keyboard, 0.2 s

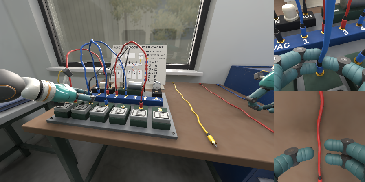R 471 202 286, 0 100 -2, 99 0 -14, 14, tips 0 -16 130, 12 15 131, -12 15 131. L -205 182 365, 37 50 79, 89 6 -45, 1, tips 0 11 129, 12 -4 131, -12 -10 131. Base. Head 0 23. Camera 251, 0 39 92, 100 0 0

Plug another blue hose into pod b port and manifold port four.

R> x1 L> z10 thumb 0 15 5 index 0 -18 4 middle 0 -14 3
